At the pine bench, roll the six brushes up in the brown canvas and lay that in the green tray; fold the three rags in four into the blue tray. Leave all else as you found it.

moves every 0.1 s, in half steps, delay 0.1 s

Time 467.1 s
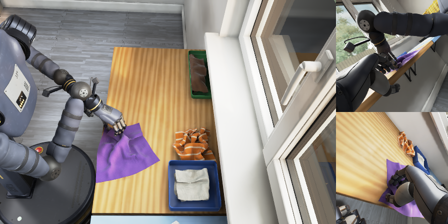C553 R456766425501599483599497486030t513524624i520567625m504570625r488564622l472566609e401763376 L428767443555564446454577545045t515483624i521424625m504424625r487423621l473421609e328738524

R504470496503490494500t501497500i500506500m500504500r500510500l500510500
R503466494503488492500t500495500i500507500m500506500r500511500l500511500
R505468491503486490500t500498500i500503500m500502500r500505500l500505500e517496476
R508474481503482488500t500498500i500502500m500502500r500503500l500503500e523496451
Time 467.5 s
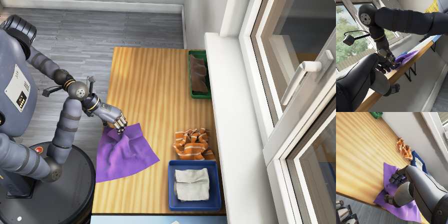C553 R457761424506599485600493493040t515519624i521574625m504574625r488574622l472576610e403763374 L428767443555564446454577545045t515483624i521424625m504424625r487423621l473421609e328738524

R511482469504478485500e514500430
R514488460506474483500e506500411
R516492458508472483500i500501500e495498400
R515492456510470483500e482496395
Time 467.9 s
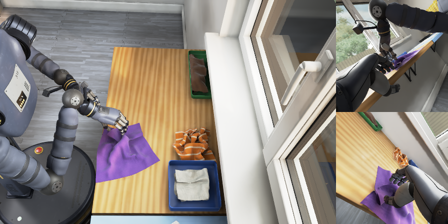C553 R460756418519598490598481509044t515517624i521576625m504576625r488577622l472579610e406762360 L428767443555564446454577545045t515483624i521424625m504424625r487423621l473421609e328738524

R515492454510470483500
R515492454512470483500
R517492454512470483500t500499500m500501500r500501500l500501500
R517492454512470485500
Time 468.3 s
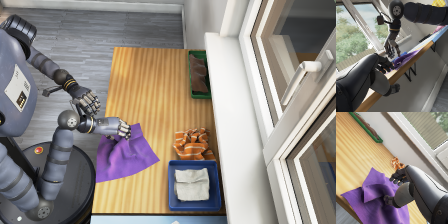C553 R464754409533594504590467529044t515517624i521577625m504576625r488577622l472579610e401760336 L428767443555564446454577545045t515483624i521424625m504424625r487423621l473421609e328738524

R517492454514470484500
R515494456514470484500
R513494456515470486500 Li500499500
R505498455515474486500 L504500498500500502500
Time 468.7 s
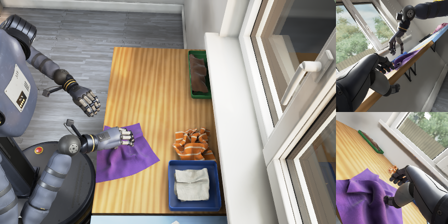C553 R467753399541589521577454545046t515517624i521577625m504577625r488578622l472580610e393750312 L428767443555564446454577545045t515483624i521424625m504424625r487423621l473421609e328738524

R493504454513480487500 L510498495502500502500t500501500m500499500r500499500l500499500
R483510458513484489500 L515494490504502504500i500499500
R478512460511484489500m500499500r500499500 L521492486505504506500t500502500i500498500m500498500r500498500l500498500
R476514460511484489500 L527492485505504506500
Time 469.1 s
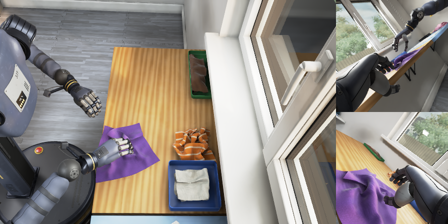C553 R466753390544582537564443552046t515516624i521577625m504577625r488578622l472580610e383736296 L430767442554566447453575546046t514484624i521423625m504423625r487422621l473421609e333738527

R477516458511486489500t500501500l500499500 L527492485505504506500i500498500m500498500l500498500
R475516458511486489500 L525492485504504504500
R474514461509486491500i500499500 L522496483504504504500t501501500r500499500
R470516463507490493500 L522500481
